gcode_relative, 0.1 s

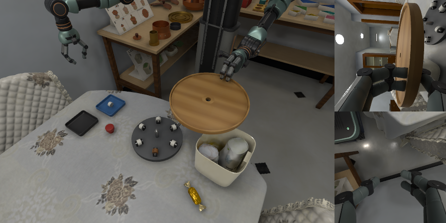R 518 -424 113, 0 1 -100, 99 -12 0, 39, tips 0 -29 145, 12 27 147, -12 28 147. L 331 258 218, 100 5 -4, -4 0 -100, 8, tips 0 45 146, 12 20 117, -12 20 117. Base. Camera 840 442 611, -50 -44 -75, -65 76 -1

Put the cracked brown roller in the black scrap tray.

T1 G91 G1 X0.0 Y0.0 Z0.0 A0.0 B0.0 C0.0 S39.3
T2 G91 G1 X0.0 Y0.0 Z0.0 A0.0 B0.0 C0.0 S0.0
M100 (base) -0.1 15.1 3.2
